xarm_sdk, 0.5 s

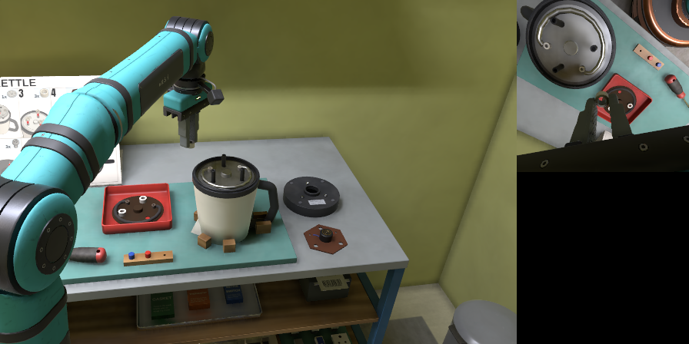R 442 -447 266, 1 0 -100, -41 91 0, 18. Base. Camera -412 10 811, 67 -51 -54, -57 -82 7
arm.set_servo_cartesian([441.6, -446.5, 266.2, -179.9, 0.4, -155.5])
arm.set_gripper_position(138)
base.move(0.0, 0.0, 0.0)

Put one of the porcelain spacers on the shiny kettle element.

arm.set_servo_cartesian([362.7, -525.2, 276.1, -180.0, -0.2, -149.0])
arm.set_gripper_position(103)
base.move(0.0, -0.1, 0.0)
